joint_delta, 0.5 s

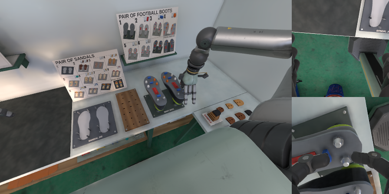R joints 121 70 -126 115 -79 6 -32, 441 -398 158, 1 0 -100, -97 26 -1, 29, tips 0 -24 128, 23 101 130, 0 23 131, -23 101 131. L joints -15 133 16 109 -70 37 -142, 453 424 333, 0 0 -100, 0 -100 0, 126, tips 0 76 145, 23 -74 147, 0 -74 147, -23 -74 147. Torso joints 761. Base. Head -21 53. Camera 123 -27 661, 56 -22 -80, -36 -93 0

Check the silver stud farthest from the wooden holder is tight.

R500512502490492499529500t500500500i500501499m500500500r500503497 B500500500
